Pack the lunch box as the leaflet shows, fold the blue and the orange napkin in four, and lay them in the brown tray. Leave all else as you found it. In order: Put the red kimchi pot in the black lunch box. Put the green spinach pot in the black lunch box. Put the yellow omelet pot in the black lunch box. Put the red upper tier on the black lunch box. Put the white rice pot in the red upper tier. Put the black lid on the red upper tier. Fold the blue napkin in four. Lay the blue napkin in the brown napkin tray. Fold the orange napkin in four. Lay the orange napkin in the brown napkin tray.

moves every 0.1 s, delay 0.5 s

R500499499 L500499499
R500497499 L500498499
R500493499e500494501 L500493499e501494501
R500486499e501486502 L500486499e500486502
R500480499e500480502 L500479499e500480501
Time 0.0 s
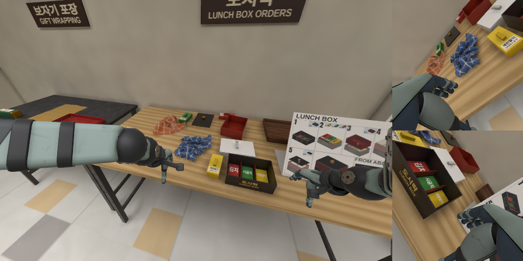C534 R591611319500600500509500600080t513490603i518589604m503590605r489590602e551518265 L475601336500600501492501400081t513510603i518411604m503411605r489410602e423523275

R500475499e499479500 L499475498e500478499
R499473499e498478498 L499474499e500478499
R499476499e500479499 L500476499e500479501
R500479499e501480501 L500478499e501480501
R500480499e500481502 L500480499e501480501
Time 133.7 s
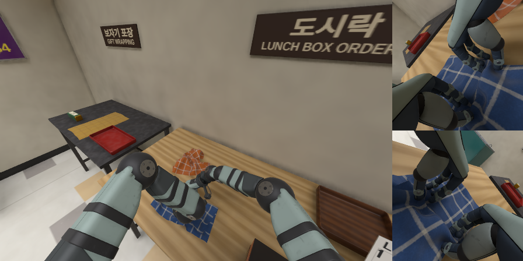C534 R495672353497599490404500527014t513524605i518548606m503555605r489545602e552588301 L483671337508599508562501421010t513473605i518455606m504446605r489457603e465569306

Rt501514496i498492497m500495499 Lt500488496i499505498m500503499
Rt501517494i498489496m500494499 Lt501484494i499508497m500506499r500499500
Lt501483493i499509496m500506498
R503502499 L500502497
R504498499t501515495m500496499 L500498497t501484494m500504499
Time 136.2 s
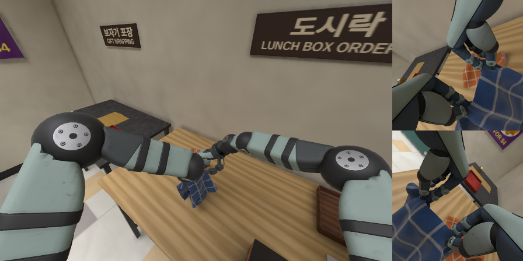C534 R512622357490599497422494562000t512533604i517544606m504548604r490540602e577552290 L495621346507599507526505404000t510465604i518458605m504452605r489460603e453535292

R530497509504520501500 L528496523504520500500
R531497509503519501500e511503495 L527497522504520500500
R531496509503519500500 L527497522504519500500
R529497509504519500500 L527497522504519500500
R525497507503516500500 L523497519503517500500
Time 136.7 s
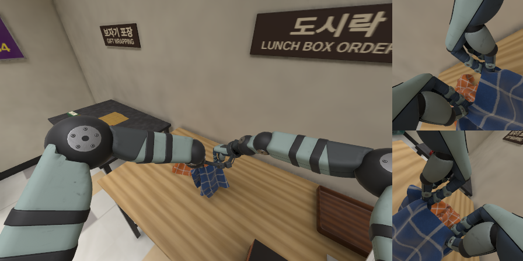C534 R529620363490599507450489586000t512533604i517544606m504548604r490540602e586549284 L511618359509599511490512401000t510464604i518458605m504452605r489460603e455540295

R519497505502513500500 L518498514503513500500
R512497503502508500500 L510498508502508500500
R504498501501503500500 L503498502
L499499499
R498499498
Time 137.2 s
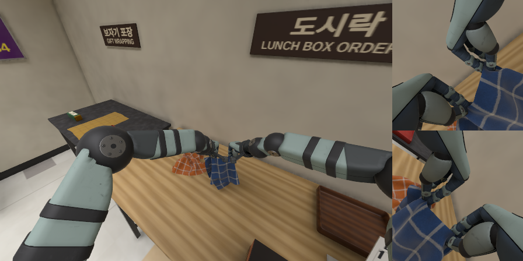C534 R546618368493598517484482597000t512533604i517544606m504548604r490540602e590549281 L526617372513598514455518412000t509464603i518459605m504452605r489460603e461548299

hold
hold
hold
L498500499
hold
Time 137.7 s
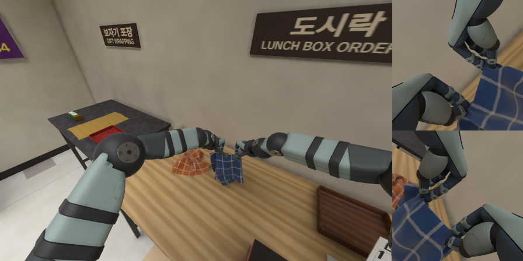C534 R551618370495598519493480598000t512533604i517544606m504548604r490540602e590549281 L531616375514598514447519418000t509464603i518459605m504452605r489460603e463551300

hold
L498499499
hold
hold
hold
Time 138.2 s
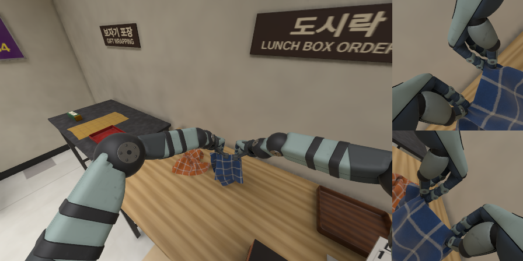C534 R551618370495598519493481598000t512533604i517544606m504548604r490540602e590549281 L531617375514598514447520418000t509464603i518459605m504452605r489460603e462551300

hold
hold
hold
hold
hold
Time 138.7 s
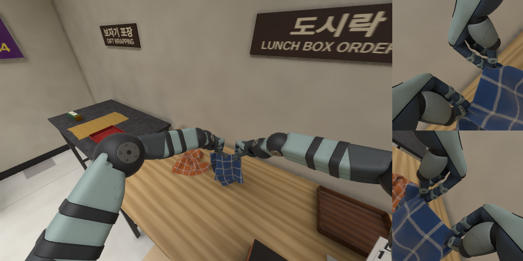C534 R551618370495598519493481598000t512533604i517544606m504548604r490540602e590549281 L530617375514598514447520418000t509464603i518459605m504452605r489460603e462551300

hold
hold
R499500497501504499500 L500499499501504499500
R499500494503508499500 L502500499503508498500
R498500492504512498500 L503501499504511497500
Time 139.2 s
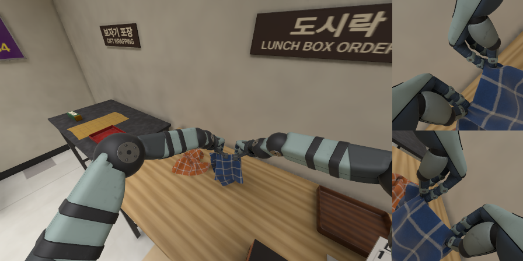C534 R551618370495598519493481598000t512533604i517544606m504548604r490540602e590549281 L530617375514598514447520418000t509464603i518459605m504452605r489460603e462551300

R498501490504515497500 L504501498504514497500
R499502489505516497500 L504501498505516497500
R499502489505517497500 L505501499505517496500
R499502489505517496500 L506501499505517496500
R499502489505517496500 L506502499505516496500
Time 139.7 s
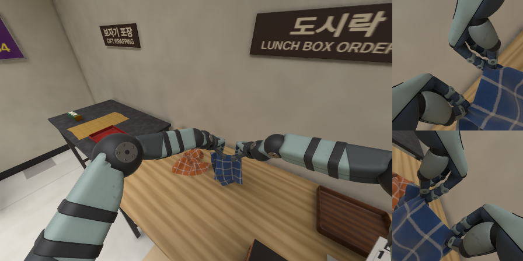C534 R551618368498597523503477597000t512533604i517544606m504548604r490540602e588548282 L532617375518597516439524424000t509464603i518459605m504452605r489460603e460552301

R499502489505517497500 L506502499505517496500
R499503488505516497500 L506502499505516497500
R498507489505514496500e460505512 L503507497506514496500
R496513490505512495500e455505510 L501512495506511495500
R494520492505507495500e455509509 L497520495505506495500
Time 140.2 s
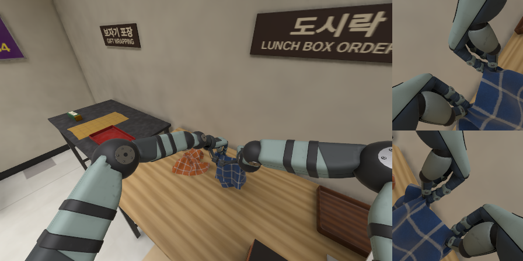C534 R551619363513594530531467589000t512533604i517544606m504548604r490540602e577545286 L536618375529594518421534449000t509464603i518460605m504452605r489460603e457559304

R494525493505503495500e459513508 L495525494504503495500
R495527493503501496500e465514506 L495527494503501496500
R495526493501501498500e471516505 L495526494
R491524491500501500500e472514502 L491524491
R487523488499500501500e475514501 L487522487499500501500
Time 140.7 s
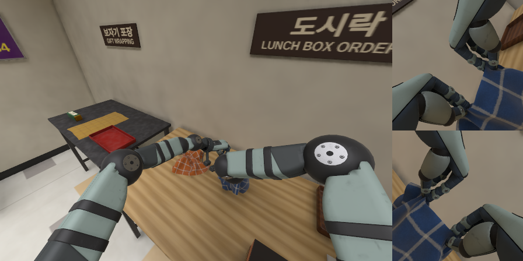C534 R551625358527590535547456577000t512533604i517544606m504548604r490540602e556547292 L538623374540590519415544471000t508464603i518460605m504452605r489460603e455569307

R482521485499500502500 L482521484499500502500
R480521482498500503500 L479520482498500502500e482502500
R478522481497500503500 L479522481497500503500e483503500
R478523481497500504500 L479523481496500505500
R478524481496500505500 L478524481496500506500
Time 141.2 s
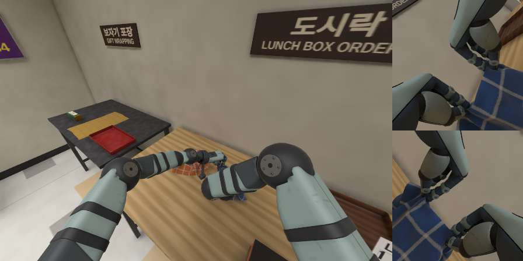C534 R546639354530588536546453575000t512533604i517544606m504548604r490540602e539554294 L533637371543588520416547473000t508464603i518460605m504452605r489460603e451576308

R478524481495500506500 L478523481496500506500
R480523482495500507500 L480522481495501506500
R481521483494500507500 L481521483494501507500
R484519485493500508500 L484519485493500509500
R486518487493500509500e512510506 L486517487492500509500
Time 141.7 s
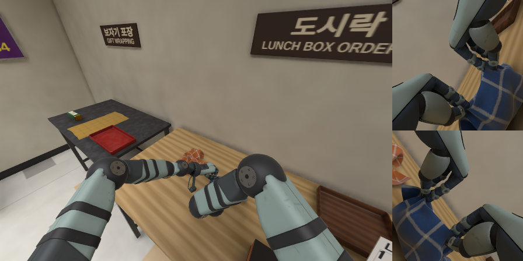C534 R534651345524592532549460578000t512533604i517544606m504548604r490540602e532562295 L522650362536592516413539471000t508464603i518460605m504452605r489460603e443575308

R487517488493500510500 L488516487492500509500
R489515489493500509500 L488516489493500510500
R491512491494500508500 L490512491494500508500
R493508493495500506500 L493508493496500505500
R496504496 L497504495498500503500
